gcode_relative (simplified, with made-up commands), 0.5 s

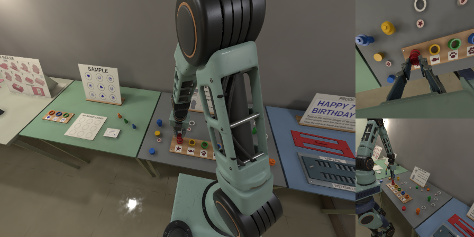R 347 208 110, 1 0 -100, 1 -100 0, 25. Base. Camera -9 149 772, 57 11 -81, 19 -98 0

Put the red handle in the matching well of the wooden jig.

G91 G1 X-0.8 Y-2.3 Z-23.6 A0.0 B0.0 C0.0 S20.6
